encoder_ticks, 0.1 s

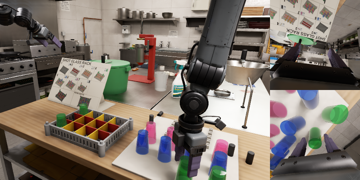R joints 40 82 -127 98 -3 -14 -35, 83 -523 926, 0 0 -100, -76 -64 0, 61. L joints -29 56 -2 138 -12 -53 66, 423 309 1216, 77 0 -64, 0 100 0, 94. Torso joints 716. Base. Camera -406 -550 1307, 88 36 -31, 38 -92 3
2506,2983,600,3159,2011,1891,1654,61,1723,2687,2023,3613,1907,1444,2799,94,716,0,0,2048

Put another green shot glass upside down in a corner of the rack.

2506,2983,601,3159,2010,1891,1654,28,1723,2687,2023,3613,1907,1444,2799,94,716,0,0,2048
